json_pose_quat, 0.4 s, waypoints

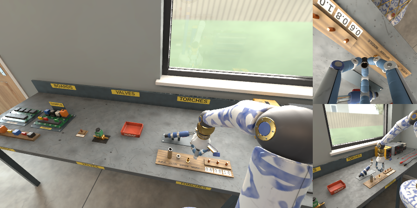R 461 23 73, 0 0 -100, -17 99 0, 16, tips 0 -16 146, 13 8 146, -13 8 146. Base. Camera 26 166 711, 78 14 -60, 17 -99 0
{"arm": {"position": [0.461, 0.023, 0.073], "rotation": [0.001, 0.086, -0.996, -0.002], "gripper": 0.016, "thumb": [0.000, -0.016, 0.146], "index": [0.013, 0.008, 0.146], "middle": [-0.013, 0.008, 0.146]}, "base": [0.000, 0.000, 0.000]}

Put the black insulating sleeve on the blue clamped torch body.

{"arm": {"position": [0.512, 0.022, 0.140], "rotation": [0.001, 0.074, -0.997, -0.003], "gripper": 0.001, "thumb": [0.000, -0.008, 0.142], "index": [0.002, 0.001, 0.141], "middle": [-0.004, 0.001, 0.141]}}
